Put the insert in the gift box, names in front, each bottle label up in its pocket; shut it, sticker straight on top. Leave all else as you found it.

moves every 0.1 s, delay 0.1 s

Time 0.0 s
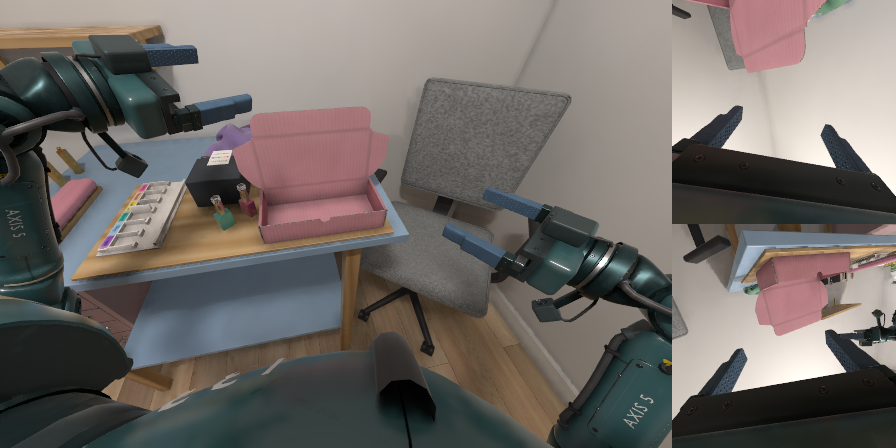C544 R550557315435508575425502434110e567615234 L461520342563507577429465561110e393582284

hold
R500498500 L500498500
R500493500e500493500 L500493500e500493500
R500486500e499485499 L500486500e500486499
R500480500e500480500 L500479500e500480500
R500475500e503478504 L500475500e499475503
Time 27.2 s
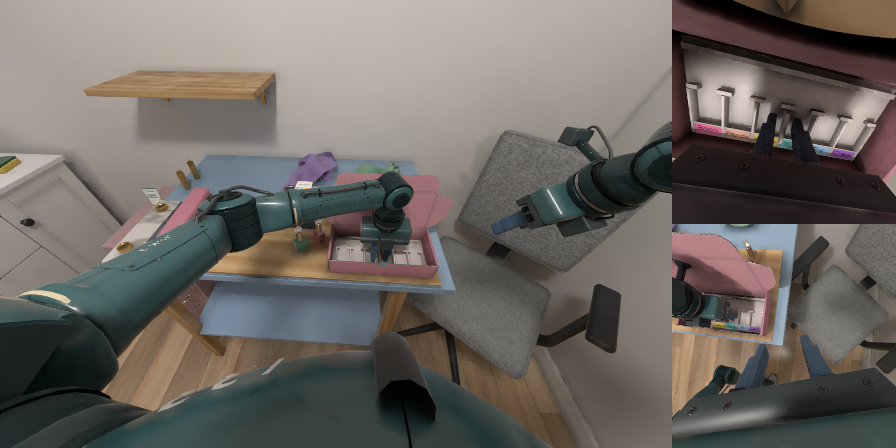C544 R579575325489589544597500524046e627559248 L529624342500600499600500492022e458566318

R486492498503494508500 L498476494500501500518
R479489496504492511500 L490466495502504499500e483484508
R474486495506490513500 L480462498503506498500e472481509
R473484495506489514500 L467468503503508498500
R473483495506489514500 L457477507504510498500
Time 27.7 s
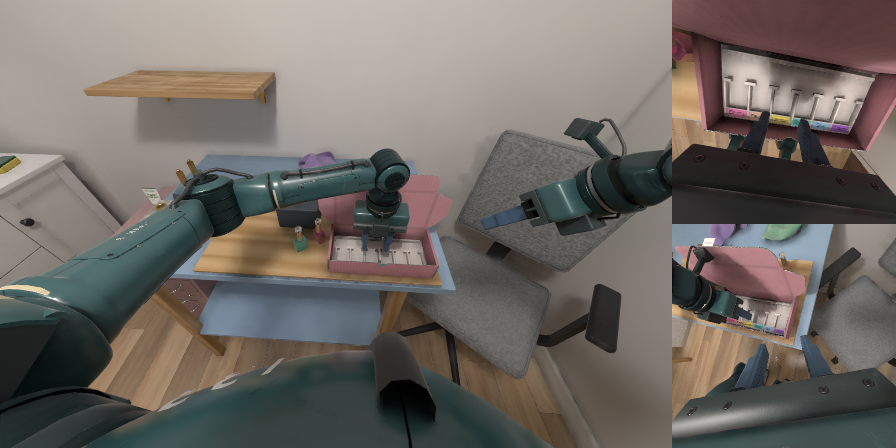C544 R569570323467581548591515538046e628560245 L523609340502600502599498485040e451560320

R472484495507489515500 L452484510504511498500
R472484495507489515500 L452485512504512497500
R473483494506489515500 L452485512504512497500
R473483494506489514500 L453485511504511498500
R473483494506489514500 L453486511504511498500
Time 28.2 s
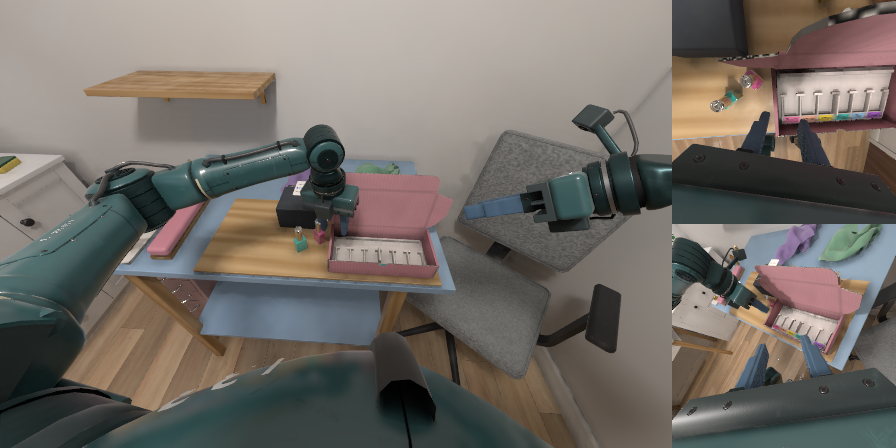C544 R555560320437563547575532558046e627564243 L497600346509599509593495464040e424556319

R473483493506489515500 L454486514505512498500
R474483493506490514500 L459487522505513497500e466490484
R475484494506490513500 L467489532505513497500e476490488
R480486495505491511500 L480493543506513497500
R486490497504494509500 L495497549505513497500
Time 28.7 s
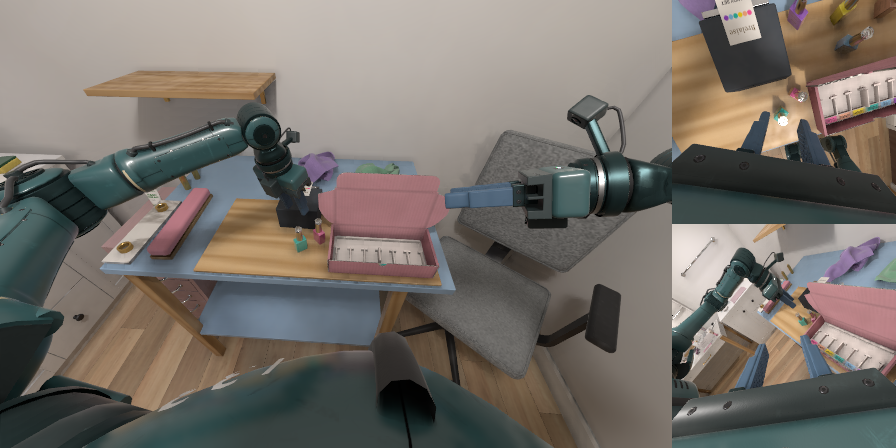C544 R541551316416539538553540575046e624572245 L476593358518597516582494443040e404551311

R493495498502497505500 L506499551505512498500
L515501549506512498500
L526502544506512497500
L535503538506512497500
L542504531506512498500
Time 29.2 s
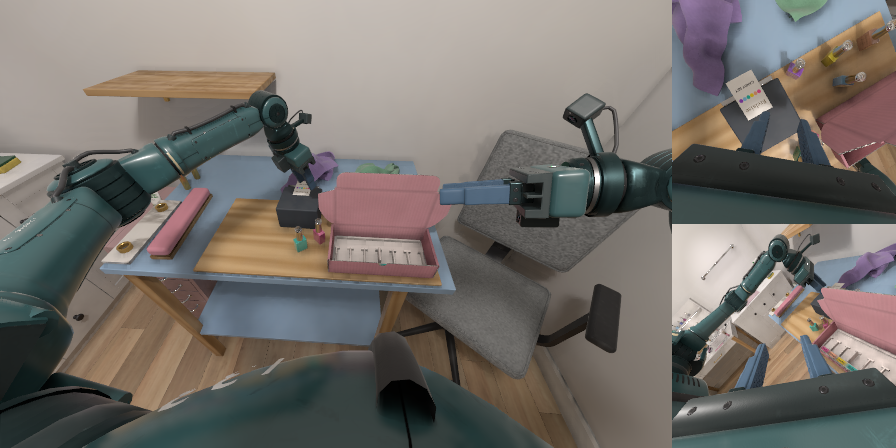C544 R538549316412533535547541578046e621575246 L483593384528594519566496425040e416551317

L544504526505511498500
L536503519504509498500
L526502513504506498500
L515501507
L506501502501501500500
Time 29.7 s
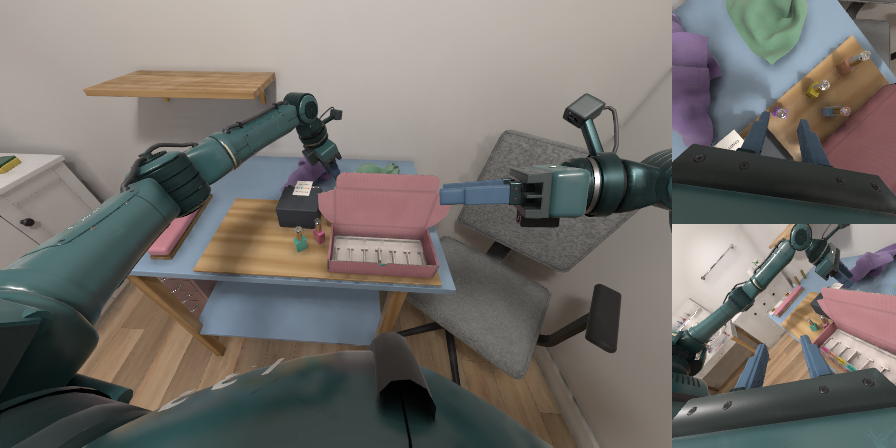C544 R538549316413533535547541578046e621575246 L501594395535591521553500415040e438551322

hold
hold
L501511502500499500492
L502521504500499500490
L503524504
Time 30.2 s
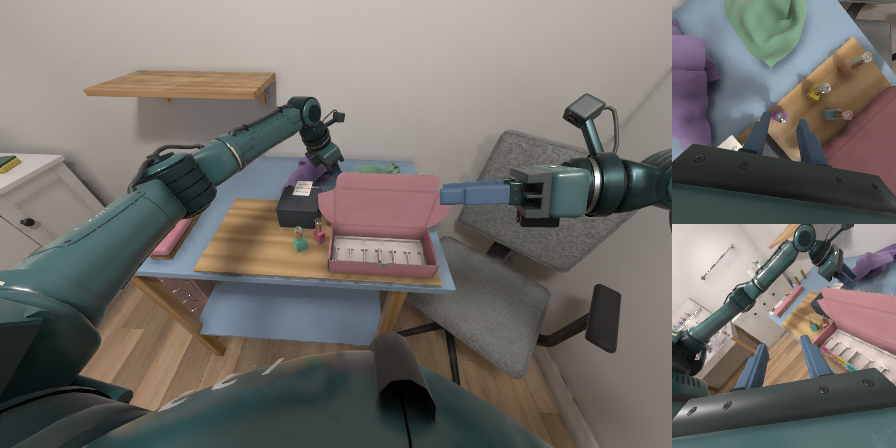C544 R538549316413533535547541578046e621575247 L502598396534591521553500415033e440552322

L503521503
L501519501e504505499
L500515501
L500508500
hold
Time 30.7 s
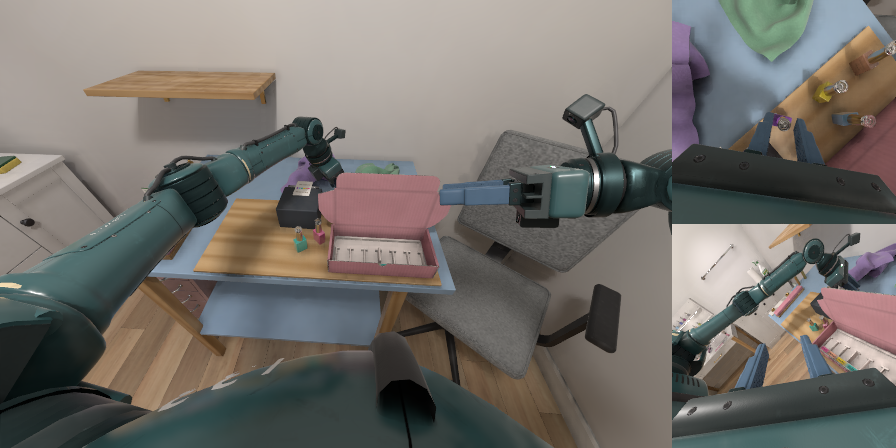C544 R538550316413533535547541578046e621575246 L503608397535591522553500415030e444555322

L500500500
L500500500500500500482
L500500500
hold
hold
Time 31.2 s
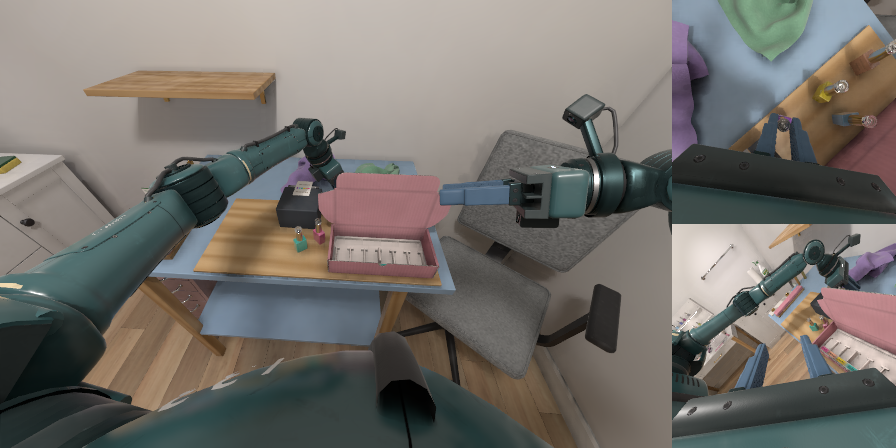C544 R538550316413533535547541578046e621575246 L503608397535591522553500415018e444556322

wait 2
R494500504503502497500 L499486499499498500490
R487502509506505493500 L496473498497496499500
R481503513508507490500 L490466494493492497500
R478503515509509488500 L483468489489489495500
R476503516510509487500 L479471486488487494500
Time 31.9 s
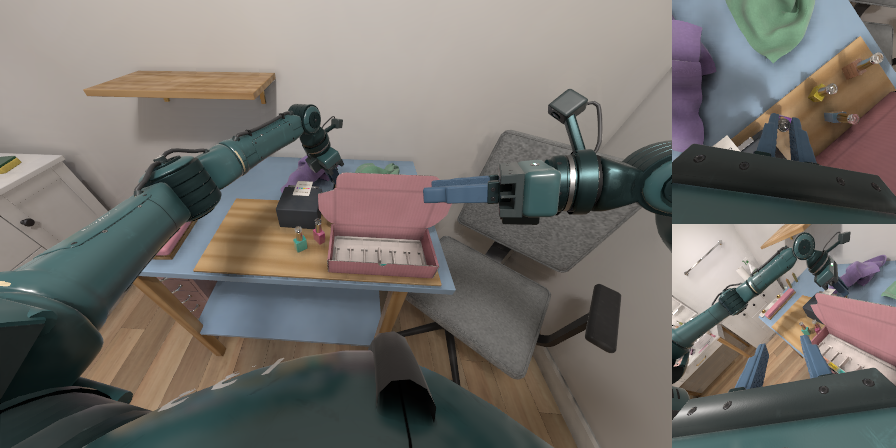C544 R533550319418538543555531577046e620573251 L501599396535592519559494419017e441552322

R476503516510509487500 L478473486488486494500
R477503516510510487500 L478475486487486495500
R478502516511510487500 L479476486487487495500e480491497
R477501517511510487500 L479476486487487494500e479492496
R477501516510510487500 L479476486487487494500e480491496
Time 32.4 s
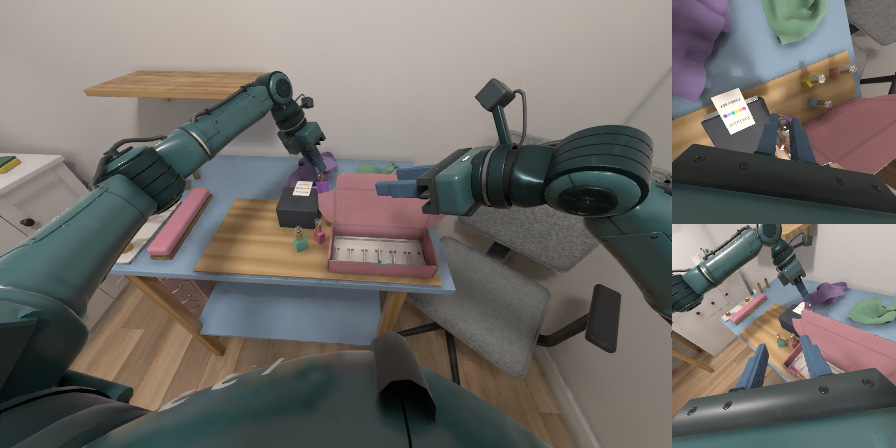C544 R520552328438545564572501569046e611570269 L489584388541591507575471440017e428548321

R478501516510510487500 L480476486487486495500e481492495
R478501516511509487500 L482476485487486495500e483496495
R477501515511509487500 L487477484487487495500e485498494
R477500515511510487500 L492478482488487495500e484497494
R478500515510510488500 L500480480488487495500
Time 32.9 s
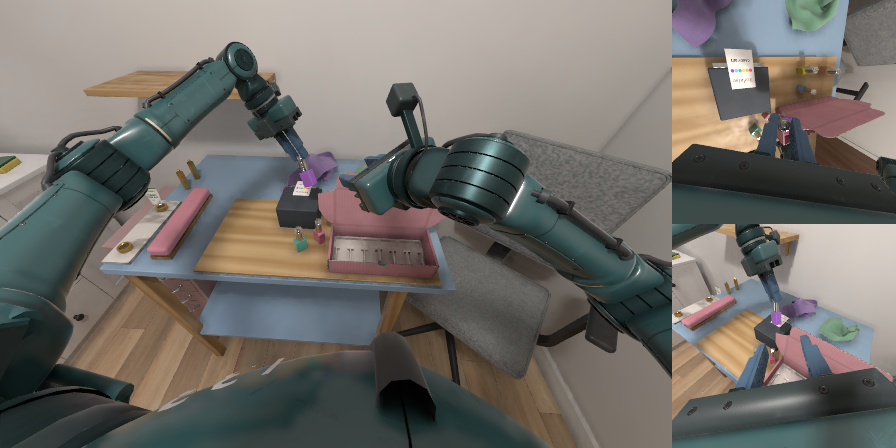C544 R508553337462544582580470553046e593566285 L479571380549587497583453470017e418545318

R478501515510509487500 L506481479487486494500
R478501515510509487500 L513482477487486494500
R479501515510509488500 L517483476487487494500
R484501516508507491500 L520484475488487494500
R490502516505504494500 L520485477488487495500
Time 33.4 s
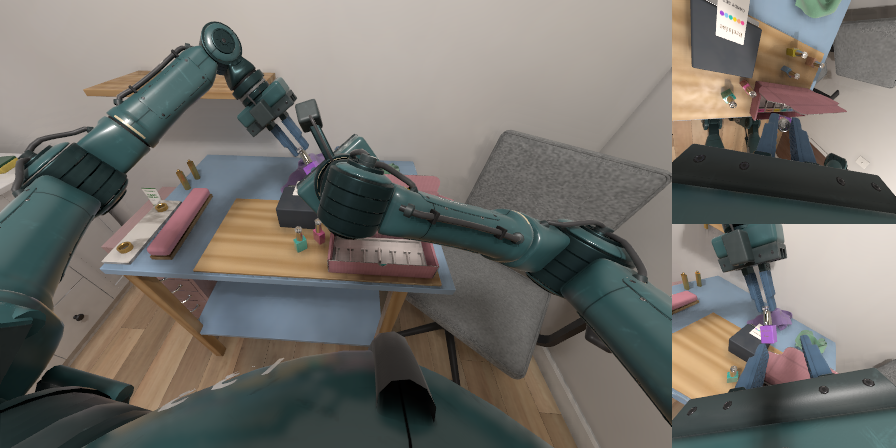C544 R496554346487533593577444530046e573560295 L483561368559581491581441504017e412546316

R496503510 L516488481490490496500
L512491486493493497500
R500500500500500500500 L506495493496496498500
R500500500 L502498498
hold
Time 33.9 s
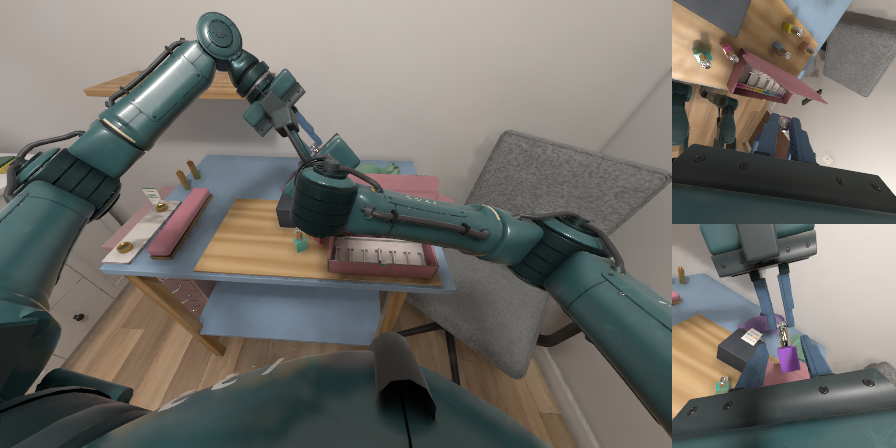C544 R493555350493529595575438525046e569559296 L490555359565575490575439527017e410547315

hold
hold
R500503510502500500492
R500505519503501499486
R500506521503501499500
R499504516
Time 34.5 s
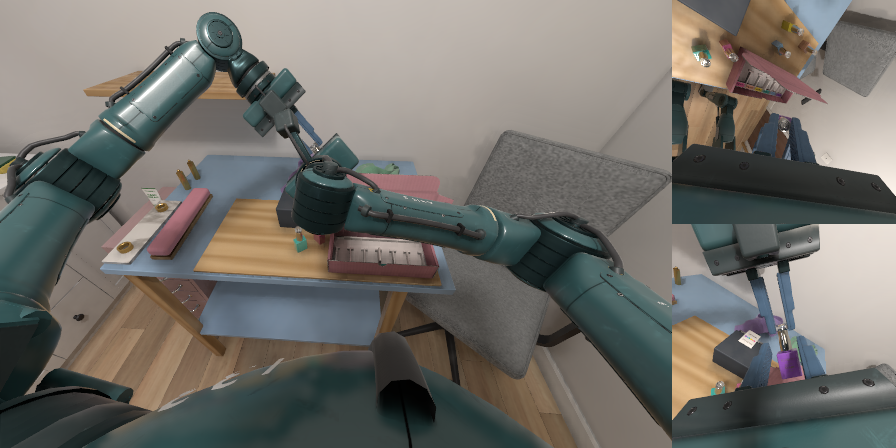C544 R493556354494527596575437523032e569559296 L490555359565575490575439527017e410547315

R499502509 L500500499
hold
hold
R500500499500500500478
hold
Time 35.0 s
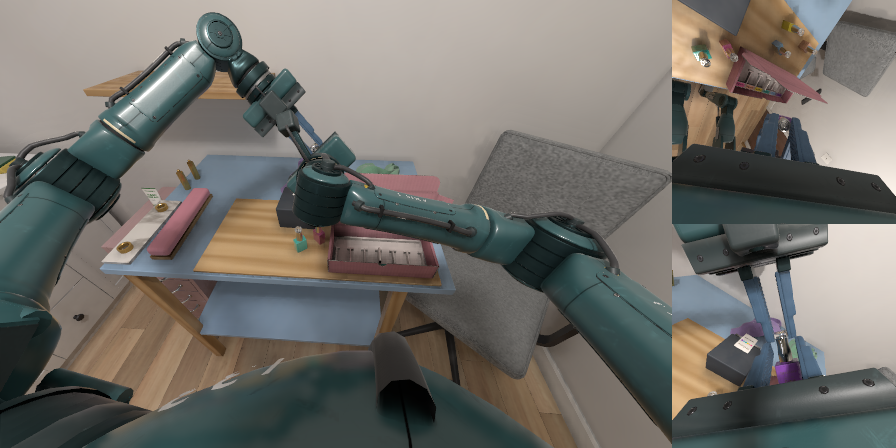C544 R493557359494526596574437522032e568559296 L490555359565575490575439527017e410547314

hold
hold
hold
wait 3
L500500500500500500513
hold
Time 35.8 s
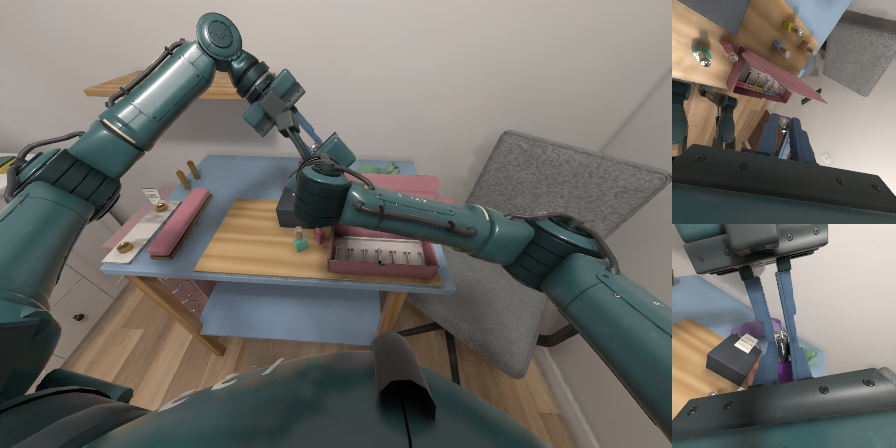C544 R493557359494526596574437522017e568559296 L490555359565575489575439527017e410547314

hold
hold
R500500500 L497498503501501500500
L493495509503503501500
R504504498498501502500e504499500 L494498514506506502510
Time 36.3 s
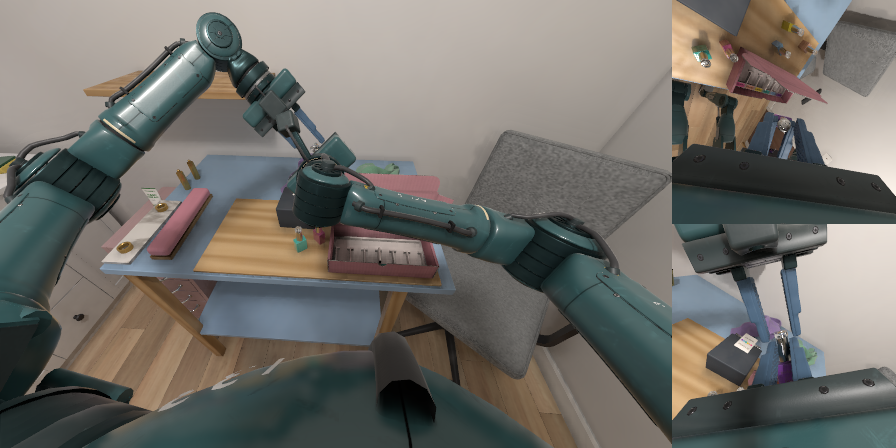C544 R493557359494526596575437522017e568559296 L490555359565575490575439526030e410547315

R512510494495503503500 L501509516509510503500
R521516490492506505500 L508518516511513504500
R526522486488508507500 L512521516511513504500
R530524484487509508500 L512521515512513504500
R531526483486509508500 L512522515512513505500
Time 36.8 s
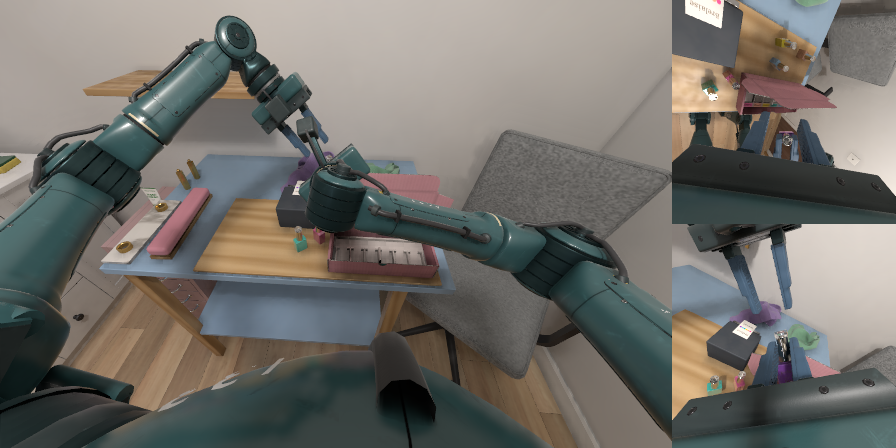C544 R501563354499537593581446523017e573563294 L491560368559580490580440501040e417546318

R531527483486509508500 L512523516512513505500e518499506
R531527483486509508500 L512523516512513504500e517498506
R531526485486510508500 L511522515512514504500
R531526488486510508500e518512487 L512522515512514504500
R531526492486509507500 L513522516512513504500
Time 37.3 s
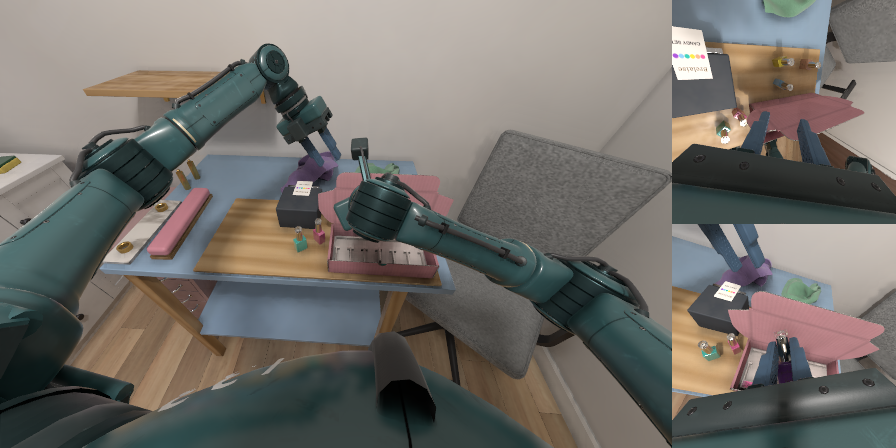C544 R518578345506560580591465520017e582573287 L498572376551586495581450468040e427546321

R532526497486509507500 L513521515512513504500
R532526501486509508500 L513521515512513504500
R531526504486509508500 L515520514512513504500
R532526506486509508500 L517518513512513505500
R532525506486509508500 L518516512512513505500
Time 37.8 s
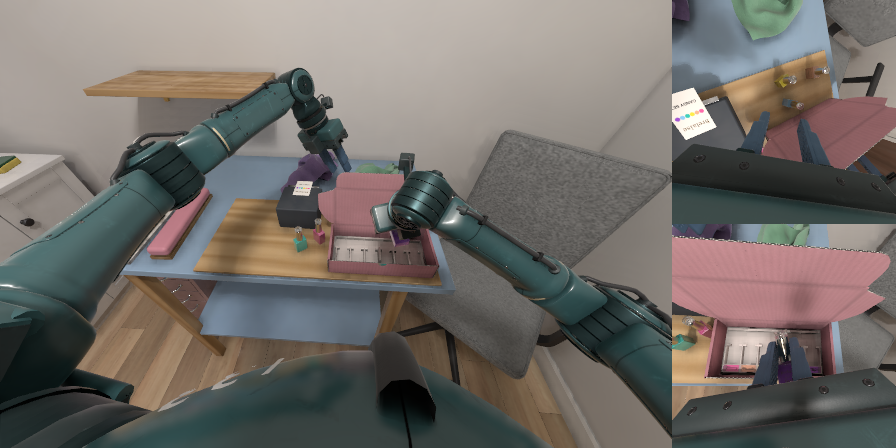C544 R535592344508580560598483510017e591579280 L506584384544590502572466439040e438548323

R531525506487509508500 L520514510512513504500
R530525506487509507500 L523513509512513504500
R525523505489508506500 L525511508512513504500
R518521503492505505500 L526509507511513504500
R510515502495503503500 L523507505510512503500
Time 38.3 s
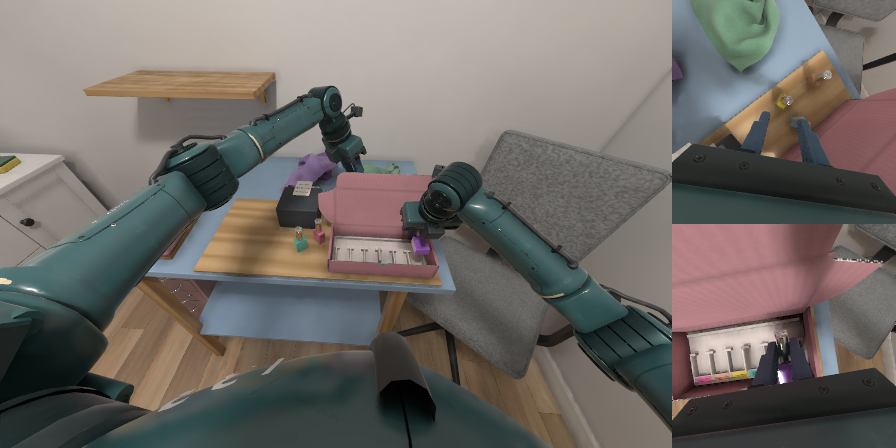C544 R551605347503592538600498496017e596581274 L517592390539591512555488418040e451548323

R504506501 L517505504508509502500
L510504503505505502500
hold
R500500500
L500499500
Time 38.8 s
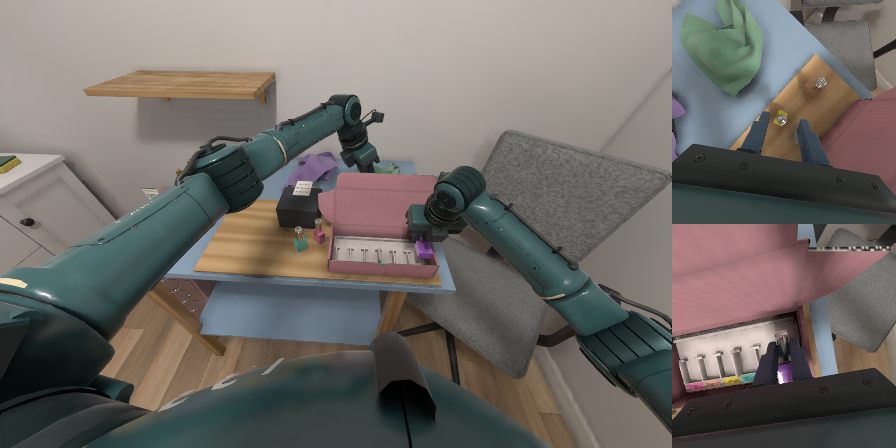C544 R554609348502594534600501493017e596582273 L525595391537591518543500410040e460548321

hold
hold
hold
R499508504503501499500 L500510500500500500492
R499516507505501498500 L499520500500501500490
R499518508505501497500 L499524499
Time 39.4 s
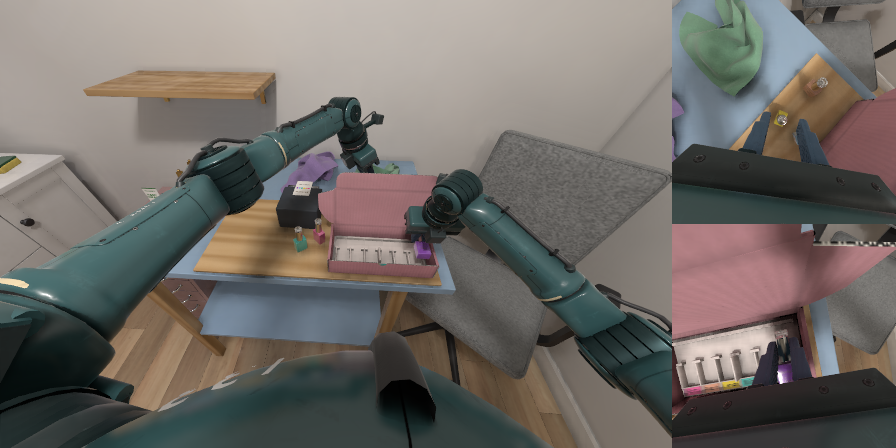C544 R553612349503593536600500493017e596583273 L525597392537591518543500410033e460548321

R499515507505501498500 L499521499
R499514503504501499500 L500517500501500499500
R500512500 L500514500
R500508499 L499508500500500500500
R500505499499500500500
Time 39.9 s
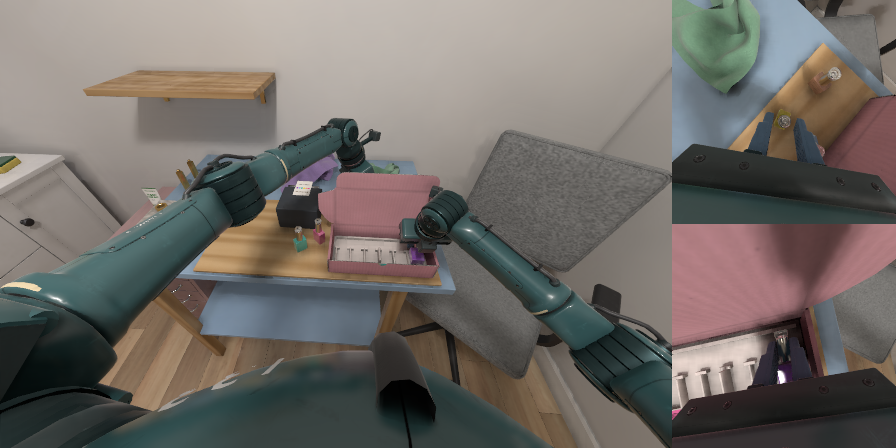C544 R553619351506591542600498491017e595586271 L525607391538591518543500410030e460554320

R500506499496500500500
R500506500493500501500
R500504500495500501500
R500501500498500500500
hold
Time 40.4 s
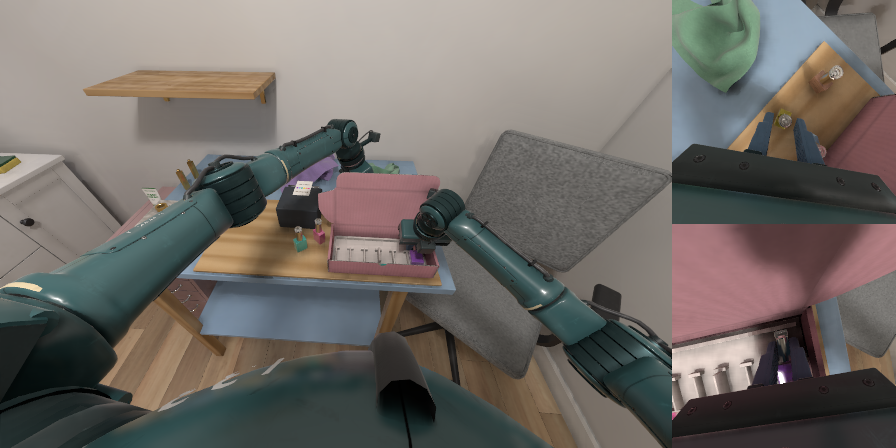C544 R553622351505593536600498491017e593586272 L525607391538591518543500410030e460554320

R500499500500500500510 L500500500500500500480
R500499500500500500507
hold
hold
hold
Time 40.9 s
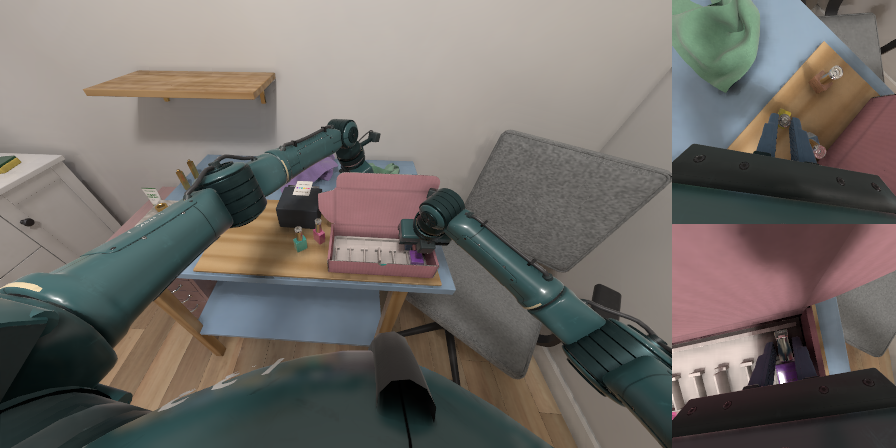C544 R553622351506593535600498491024e593586272 L525607391538591518543500410017e460554320

hold
R499488497501499500500e505494501 L499487499
R498475494502498501522 L496474498498499499500
R491465491506496502500 L483465496496498498500
R482464489510493503500 L469465492493497497500e461488506
R476467488513491503500 L460467490491497496500
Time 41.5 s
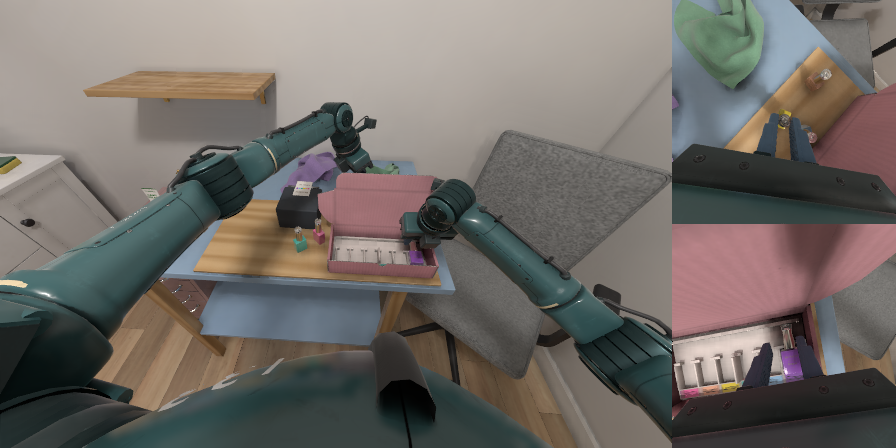C544 R550611348502591542600500496038e596584272 L520596390539591515544496410017e455551322

R474473489513490504500 L458470488490497496500
R472477490514489504500 L457470488491497497500
R472478490514489504500 L456470489491497497500
R471479489514489504500 L456470488490497496500
R471479489514489504500 L457471487490496496500
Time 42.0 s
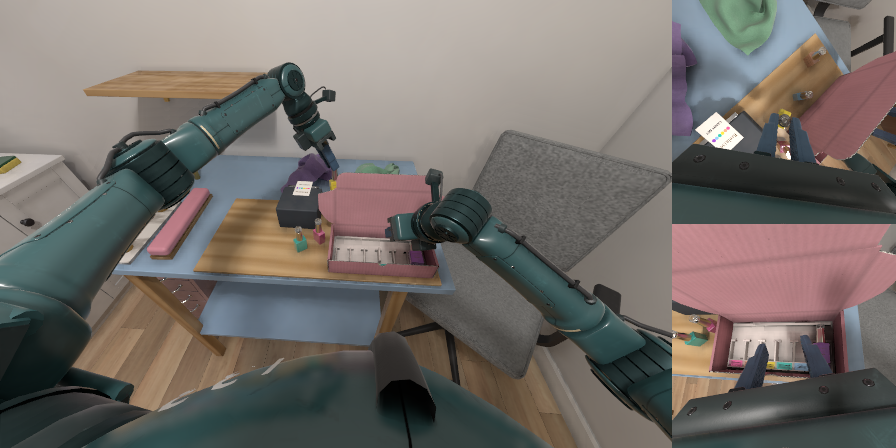C544 R536596342486577563599505516046e599586268 L497579384544590503549478415017e433547322

R471478489514489504500 L460473481490496496500
R471477489514489504500 L464475473489496495500e464497489
R471477489515489504500 L474483461489497495500e461503485
R471477489515489504500 L485490451489497496500e462509482
R472478489514490504500 L496498446489496496500e465511481
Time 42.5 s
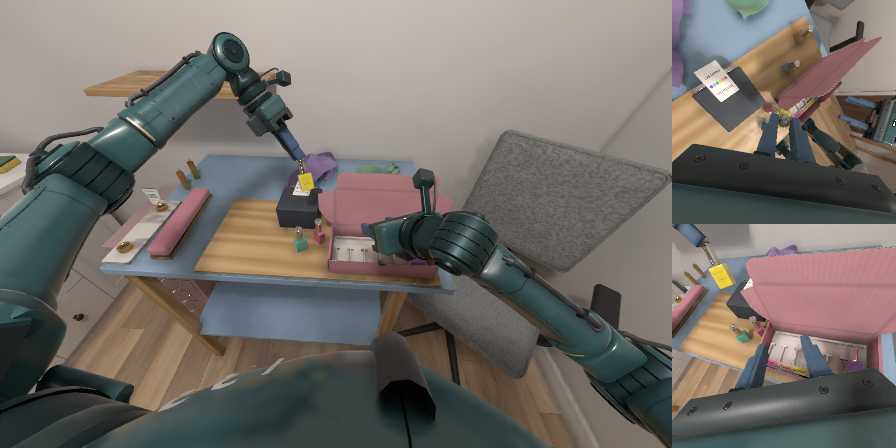C544 R520584336467556576593504537046e598588266 L479567369551585490552460425017e414545317

R473481491513490504500 L506503448488496495500
R477488498510492503500 L521510456488497495500
R483495504506495502500 L536516467488497495500
R492500505503498501500 L544520478489496496500
R498501502 L545520486491496496500
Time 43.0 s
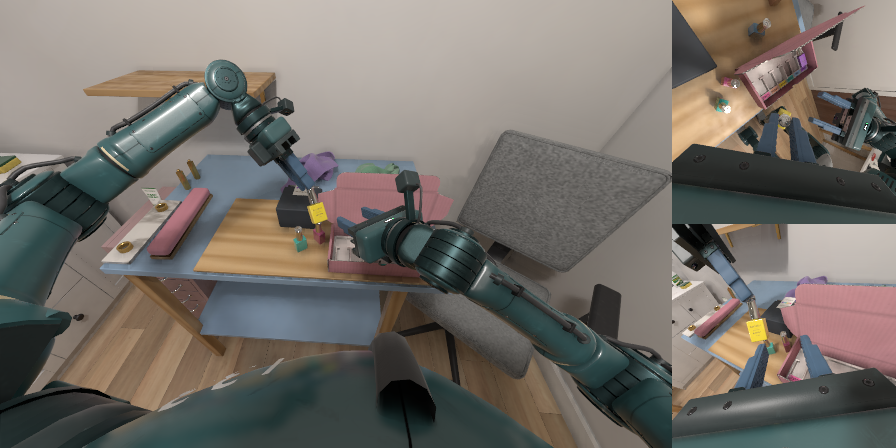C544 R508577334454540579587501550046e595591266 L489572346559577476553441439017e404553310

R500500500 L538516491493497497500
L527512494495498498500
L514506497
L504501499499500499500
hold
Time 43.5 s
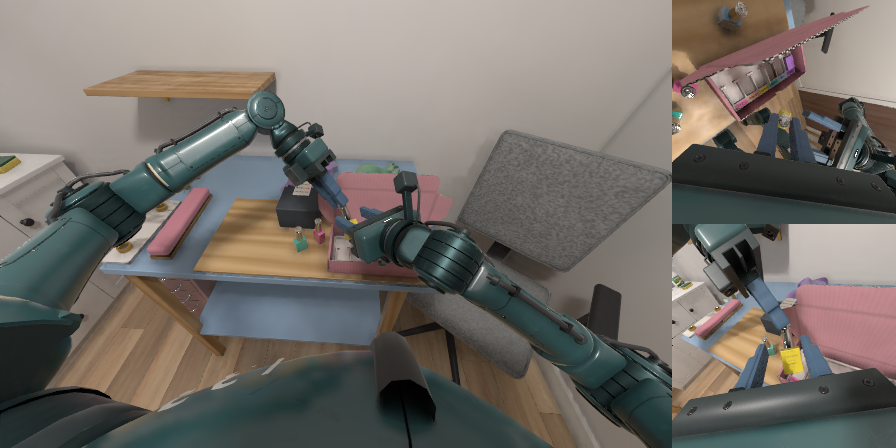C544 R508577334454539579587501550046e594591266 L503578342562573472553434447017e412559313

hold
R498505509500501501492
R495509517500501501486
R493510517500501501500
R494507513
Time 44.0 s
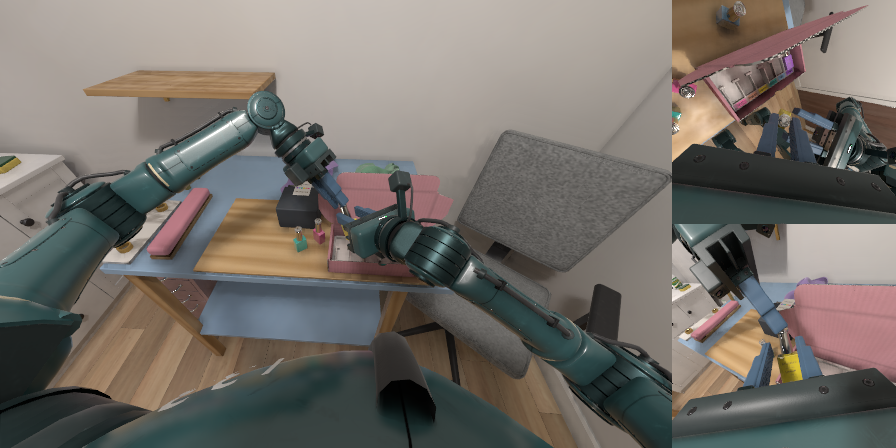C544 R506580339454539580587502549032e593592267 L503578342563572471553433447017e412559313

R496504507 L500500500
hold
hold
R501500500500500500478
hold
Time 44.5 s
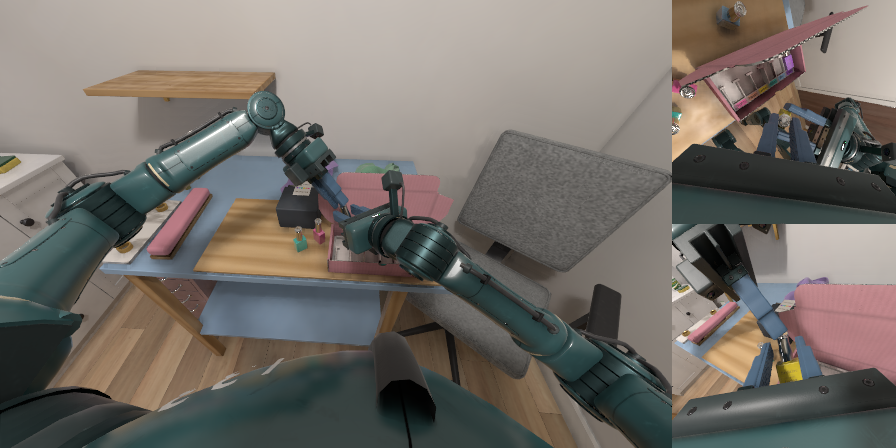C544 R505581342454539580587502549030e591592268 L503578342563572471553433447017e412559313

hold
hold
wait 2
L500500500500500500513
hold
hold
